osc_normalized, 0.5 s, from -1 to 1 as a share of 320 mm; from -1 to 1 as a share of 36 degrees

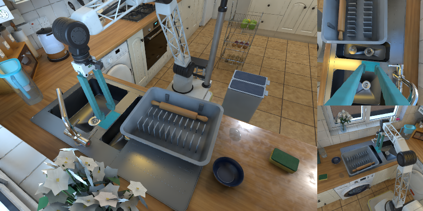R 868 -112 992, 0 0 -100, 100 -3 0, 49. Camera 1211 438 1633, -57 -36 -74, -49 87 -5

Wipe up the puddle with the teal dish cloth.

[0.003, 0.004, -0.125, 0.000, 0.000, 0.000, 0.49]
